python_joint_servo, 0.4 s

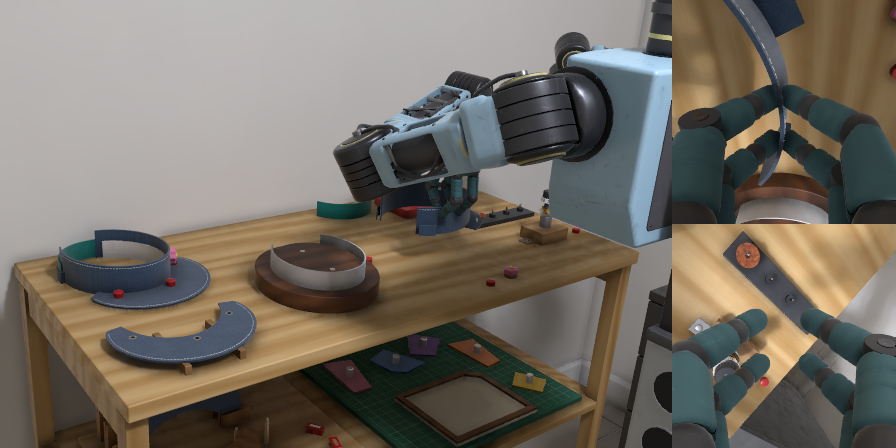R joints 55 63 -48 121 64 -93 91, 492 -270 976, 38 -3 -93, 67 -69 29, 21, tips 19 -19 131, 19 19 131, -19 19 131, -19 -19 131. L joints 63 15 -70 100 62 -104 70, 430 -1 903, 7 -1 -100, -99 9 -7, 0, tips 19 4 130, 19 -8 131, -19 -8 130, -19 4 130. Torso joints 680. Base. Camera -548 987 1365, 75 -56 -34, -58 -81 5
right.servo_j([0.952, 1.101, -0.831, 2.103, 1.109, -1.616, 1.589])
right.gripper.move(0.021)
right.move_thumb(0.019, -0.019, 0.131)
right.move_index(0.019, 0.019, 0.131)
right.move_middle(-0.019, 0.019, 0.131)
right.move_ring(-0.019, -0.019, 0.131)
left.servo_j([1.105, 0.267, -1.220, 1.739, 1.079, -1.815, 1.229])
left.gripper.move(0.000)
left.move_thumb(0.019, 0.004, 0.130)
left.move_index(0.019, -0.008, 0.131)
left.move_middle(-0.019, -0.008, 0.130)
left.move_ring(-0.019, 0.004, 0.130)
torso.move(0.680)
base.move(0.000, 0.000, 0.000)

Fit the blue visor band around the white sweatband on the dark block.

right.servo_j([0.949, 1.103, -0.831, 2.105, 1.108, -1.612, 1.590])
left.servo_j([1.156, 0.271, -1.236, 1.741, 1.132, -1.815, 1.249])
left.move_thumb(0.019, -0.023, 0.111)
left.move_index(0.019, 0.031, 0.098)
left.move_middle(-0.019, 0.030, 0.098)
left.move_ring(-0.019, -0.032, 0.098)
torso.move(0.681)
